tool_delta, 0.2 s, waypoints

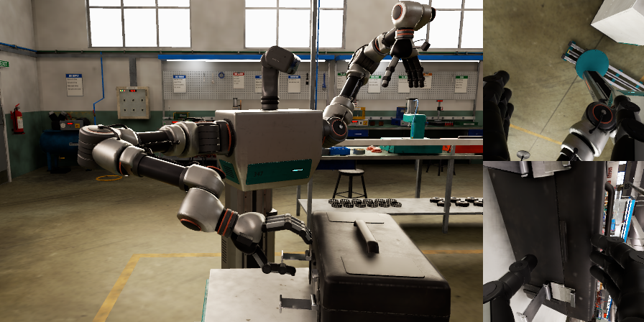R 119 337 801, 92 37 -11, 37 -93 -4, 67, tips 0 -43 145, 23 42 146, 0 42 147, -23 42 146. L 560 -41 1391, 0 100 0, -90 0 -44, 126, tips 0 76 145, 23 -74 147, 0 -74 147, -23 -74 147. Base. Camera 481, 0 17 99, 100 0 0

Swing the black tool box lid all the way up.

R508520533497501500499t500500500i500500500m500500500r500499500 L501500500 B500500500
